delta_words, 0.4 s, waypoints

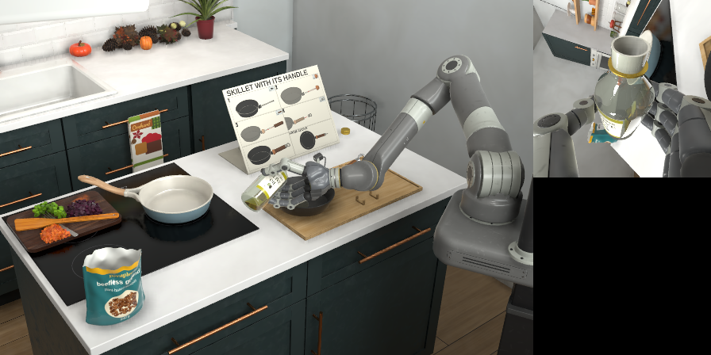R 15 1034 1793, -98 15 13, 18 95 24, 64, tips 0 -44 176, 30 39 178, 0 43 178, -30 43 178. Base. Camera 2099, 0 49 87, 100 0 0

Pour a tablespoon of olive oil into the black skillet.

R left 24 up 7 near 30 tipaway 18 ccw 1 tipright 13 close 14t500523495i500490499m500484497r500486498 B500500499
